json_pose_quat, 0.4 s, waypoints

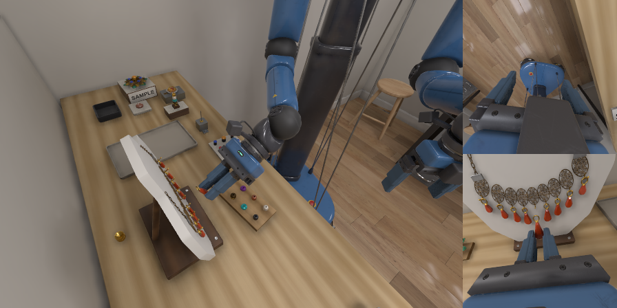R 517 -357 100, 56 -65 -51, -75 -66 1, 17. L 451 96 121, 0 0 -100, 0 -100 0, 94. Base. Camera 773 -291 509, -67 -6 -74, -13 99 4
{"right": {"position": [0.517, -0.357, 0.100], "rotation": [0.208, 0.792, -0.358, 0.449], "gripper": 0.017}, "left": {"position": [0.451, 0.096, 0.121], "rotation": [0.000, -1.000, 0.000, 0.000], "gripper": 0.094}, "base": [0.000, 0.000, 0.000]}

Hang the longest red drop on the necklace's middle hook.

{"right": {"position": [0.531, -0.372, 0.104], "rotation": [0.204, 0.792, -0.360, 0.449], "gripper": 0.000}}
